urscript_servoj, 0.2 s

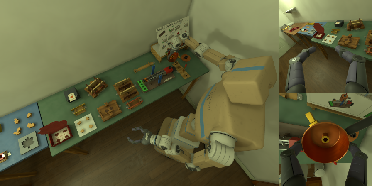R joints 54 39 -7 33 -71 -74 160, 446 -587 197, 1 -24 -97, -45 -87 21, 101, tips 0 -59 146, 0 59 147. L joints -2 10 5 132 -4 -62 87, 482 338 364, 92 10 -37, -1 -96 -28, 51, tips 0 34 145, 0 -33 146. Torso joints 746. Base. Camera 372 470 1303, 17 -41 -89, -92 -40 1
servoj([0.9405, 0.6833, -0.1154, 0.5826, -1.2368, -1.2846, 2.7916]) # right
rq_move(51) # right
set_thumb([0.000, -0.059, 0.146]) # right
set_index([0.000, 0.059, 0.147]) # right
servoj([-0.0396, 0.1722, 0.0819, 2.3102, -0.0780, -1.0866, 1.5098]) # left
rq_move(152) # left
set_thumb([0.000, 0.034, 0.145]) # left
set_index([0.000, -0.033, 0.146]) # left
set_torso([0.746])
set_base([0.000, 0.000, 0.0000])

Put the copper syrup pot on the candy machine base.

servoj([1.0517, 0.5434, -0.0627, 0.5127, -1.1193, -1.4728, 2.8736]) # right
rq_move(80) # right
set_thumb([0.000, -0.022, 0.144]) # right
set_index([0.000, 0.002, 0.136]) # right
servoj([-0.0392, 0.1735, 0.0822, 2.3136, -0.0815, -1.0897, 1.5140]) # left
set_index([0.000, -0.034, 0.146]) # left
set_base([0.000, 0.000, 0.0002])
